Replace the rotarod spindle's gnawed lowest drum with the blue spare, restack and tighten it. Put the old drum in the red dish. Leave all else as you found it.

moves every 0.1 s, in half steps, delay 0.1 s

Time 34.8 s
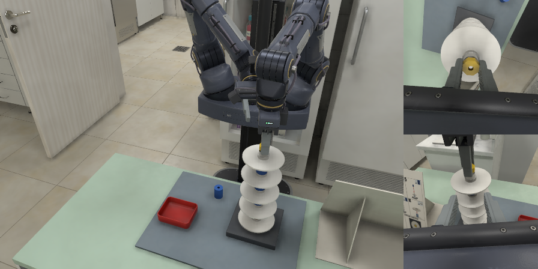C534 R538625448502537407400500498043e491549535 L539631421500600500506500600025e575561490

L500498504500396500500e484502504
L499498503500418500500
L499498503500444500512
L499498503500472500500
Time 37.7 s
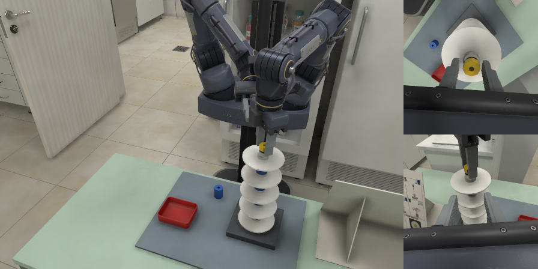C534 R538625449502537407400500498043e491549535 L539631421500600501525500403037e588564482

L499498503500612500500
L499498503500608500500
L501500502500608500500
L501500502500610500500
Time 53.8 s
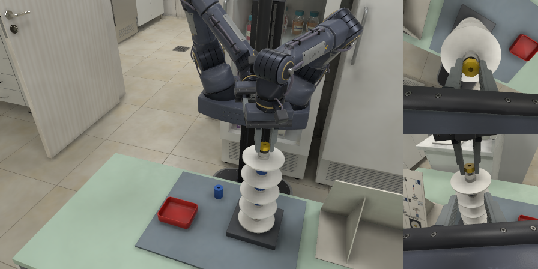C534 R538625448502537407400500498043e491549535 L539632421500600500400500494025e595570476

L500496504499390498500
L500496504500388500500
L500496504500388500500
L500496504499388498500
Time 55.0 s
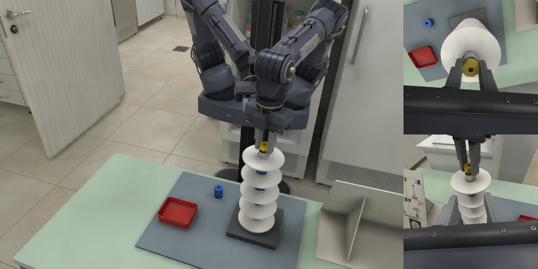C534 R538625448502537407400500498043e491549535 L539631421500600500582500443025e586563483

L498496507502388499500
L498496507502386499500
L498496505500388500500
L498496505500390500500
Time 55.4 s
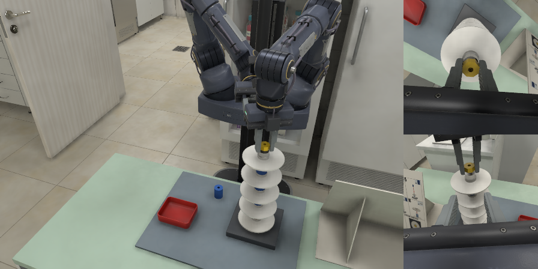C534 R538625448502537407400500498043e491549535 L539631421500600500597500523025e582562486

L498496505500390500500
L498496505500388500500
L498498505501388502500
L498498505501390502500e487502505
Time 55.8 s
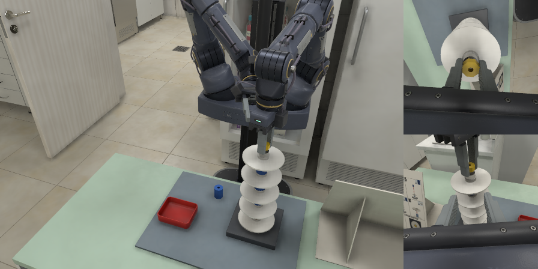C534 R538625449502537407400500498043e491549535 L539631421500600500550500587025e578561488

L498498505500392500500
L498496505500394500500
L498494505500398500500
L498494505500400500500
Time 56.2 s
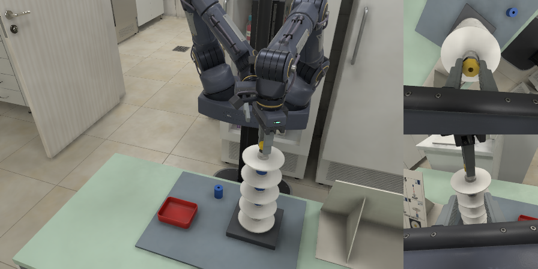C534 R538625448502537407400500498043e491549535 L539631421500600499473501596025e575561490

L499496503500422500500
L499496503500448500500
L500496504500472500500
L500498504
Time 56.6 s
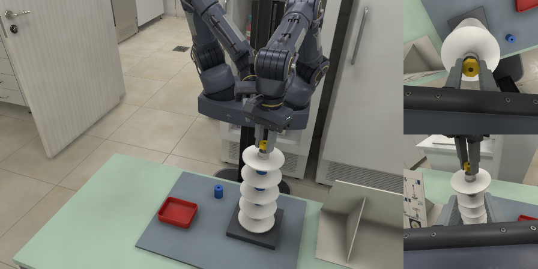C534 R538625448502537407400500498043e491549535 L539630421500600499429501570025e572561492

hold
hold
L499486503
L501474504
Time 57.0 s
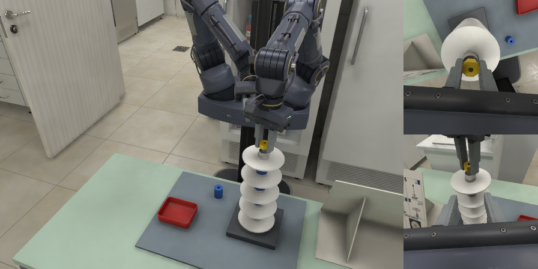C534 R538625448502537407400500498043e491549535 L539630421500600499428501569025e571561492

L510458503
L525448497500500500500
L555464492
L583484487
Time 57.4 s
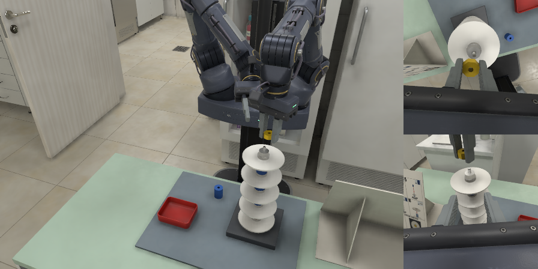C534 R538625449502537407400500498043e491549535 L542621420500600500428500569025e573560493

L599496484
L597498484
L598500486
R499500498 L595500485
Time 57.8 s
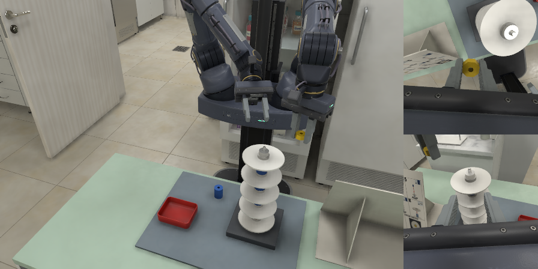C534 R538625448502537407400500498043e491549535 L563621417500600500428500569025e583556493

R500506478 L593502486
R500512455 L587500486
R500518438 L567500489
R499520432 L547500495
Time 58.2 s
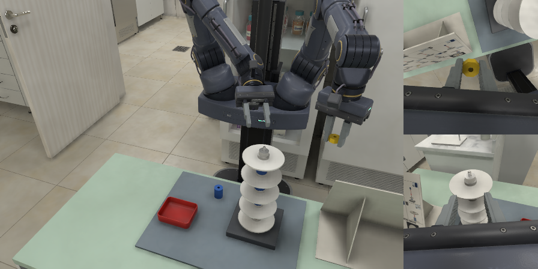C534 R538627442502537407400500498043e491551531 L582621413500600500428500569025e591555492

R498518439500500500500 L523498500
R499514453
R500506477500500500500
hold
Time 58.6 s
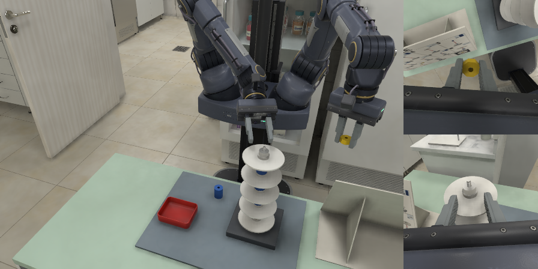C534 R538631429502538407400500498043e493557522 L587621413500600500428500569025e594555491

hold
hold
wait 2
R501502487
R504506471
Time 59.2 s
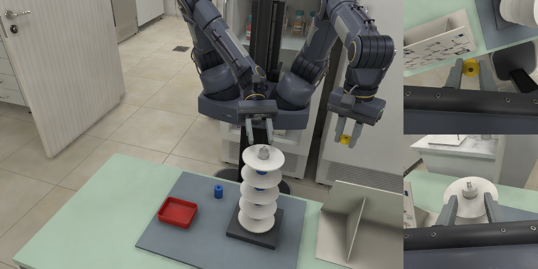C534 R538631429502538407400500498043e493557522 L587621413500600500428500569025e594555491

R502506461 L501500502
R500504461
R499506470
R500508483e509510486
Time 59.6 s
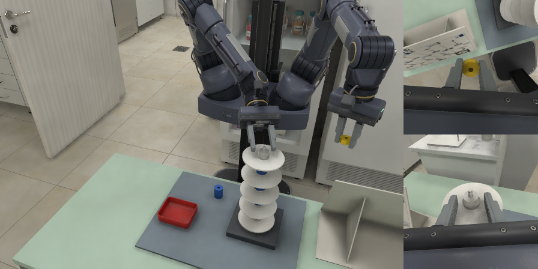C534 R539633421502538407400500498043e494560517 L587622413500600500428500569025e594555491

R500508494
hold
R499500503
hold
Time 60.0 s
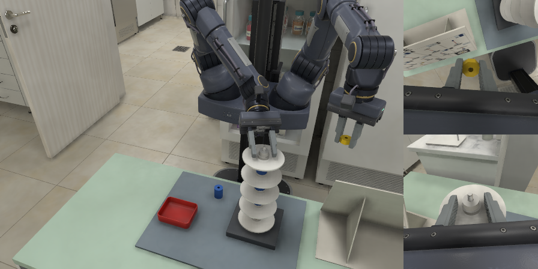C534 R539634418502538407400500498043e496562515 L587622413500600500428500569025e594555491

R500498504500500500460
R499498503500500500460
R501498502500500500460
hold
R499498503500500500467
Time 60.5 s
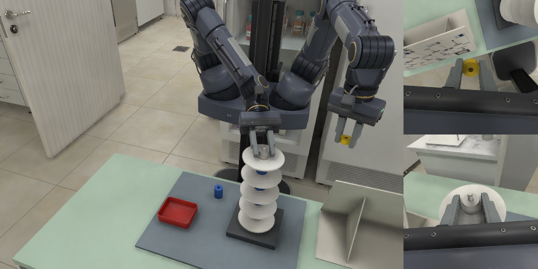C534 R539635418502538408400500498029e496562515 L587622413500600500428500569025e594555491

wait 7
R500498504
hold
hold
R499470503
R499442503
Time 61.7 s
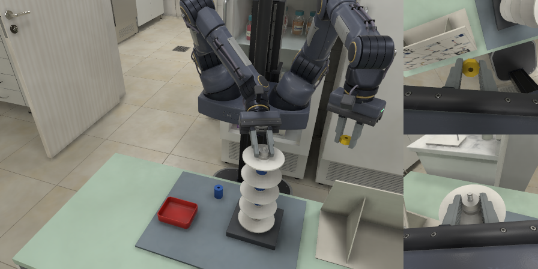C534 R539635418502538408400500498029e496562515 L587622413500600500428500569025e594555491

R500432504
R497436503
R485444501
R467452502
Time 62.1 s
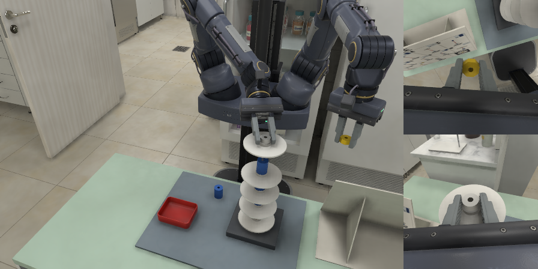C534 R539622418502538408400500498029e495556522 L587622413500600500428500569025e594555491

R436476501
R410500500
R401522499497502499500
R401534499498504501500
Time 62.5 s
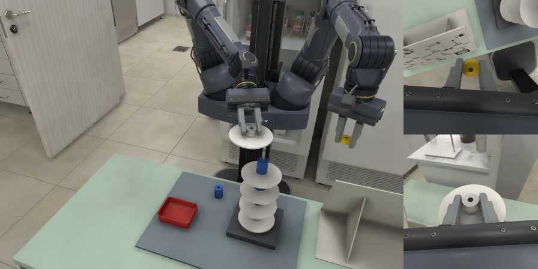C534 R527617418502538408400500498029e488553528 L587622413500600500428500569025e594555491

R406550500500508500500
R406560502500512500500
R406568502500514500500
R408568501500512500500
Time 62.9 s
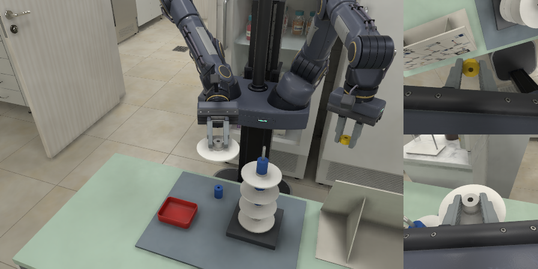C534 R506627417496538407400500504029e477558526 L587622413500600500428500569025e594555491

R410568500498512501500e455544479
R408568501498512501500e458546480
R408568501500512500500
R406570502500512500500
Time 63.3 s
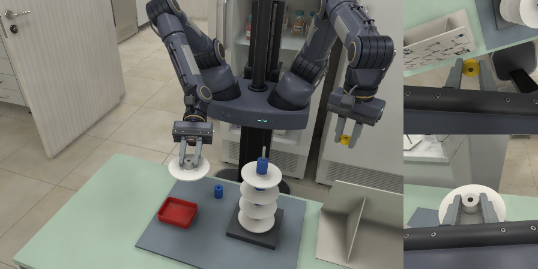C534 R486643417488537408401500513029e467567522 L587622413500600500428500569025e594555491

R408570501500512500500
R408568501500512500500
R409566503498512501500
R409568503498512501500e464560490
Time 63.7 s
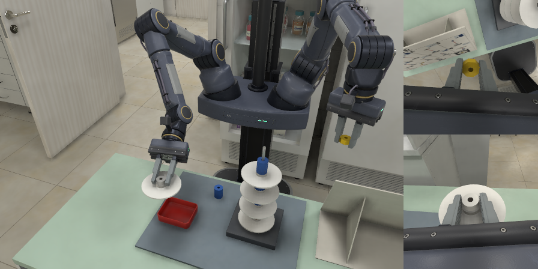C534 R466658416480538410402500522029e457579519 L587621413500600500428500569025e594555491

R411568502500512500500
R411568502500514500500
R415566502500514500500
R423566501500512500500
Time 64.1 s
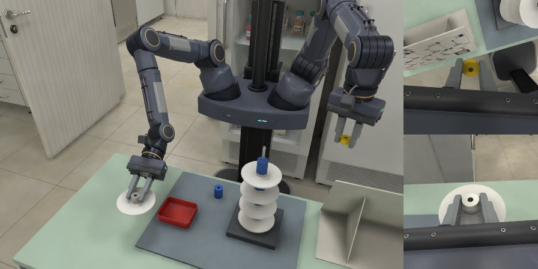C534 R446673416471537412405500531029e449593518 L587621413500600500428500569025e594555491

R441570501500508500500
R465570503
R484562502e494562490
R494552502e502546489
